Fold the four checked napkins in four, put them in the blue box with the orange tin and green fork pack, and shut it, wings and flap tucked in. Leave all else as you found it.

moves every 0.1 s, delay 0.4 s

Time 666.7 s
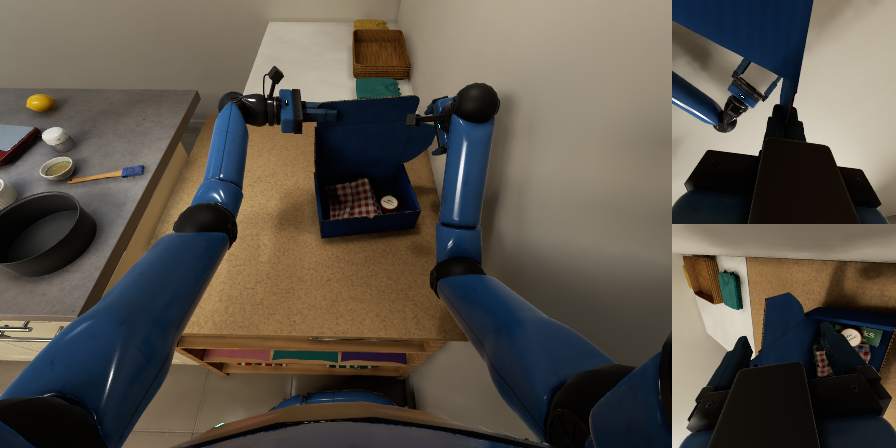C554 R565618412502575566515565425092e559625311 L502604413598514516487480597006e446602324 E497554

R500503503
hold
hold
hold
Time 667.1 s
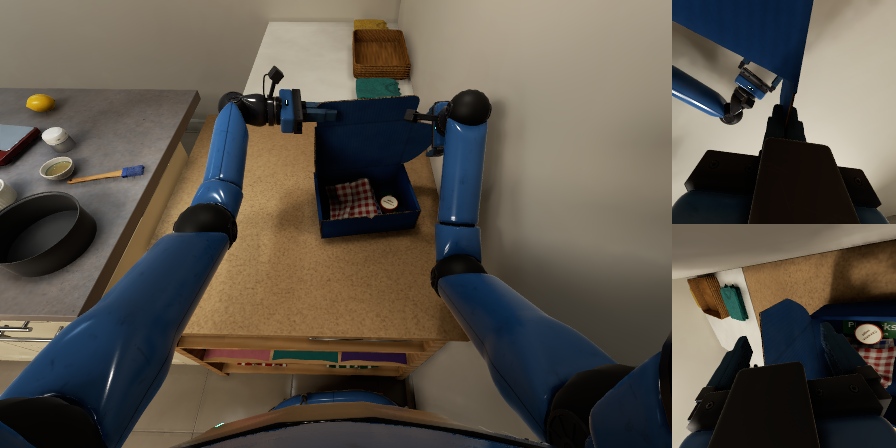C554 R566624416502575566500566425092e560625312 L502604413598514516487480597006e446602324 E497554

hold
hold
R499500500
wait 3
R500502503
R499504505
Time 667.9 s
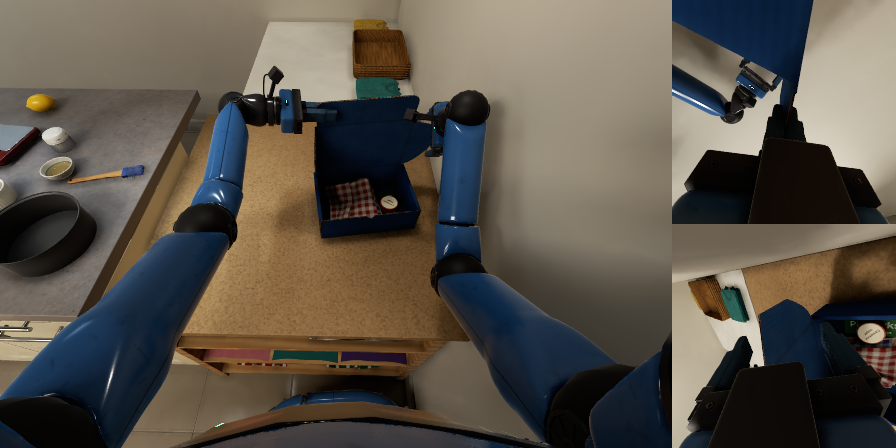C554 R566624417502575566500566425092e560625312 L502604413598514516487480597006e446602324 E497554

R499507508
R500509511
R500511511
R500512510
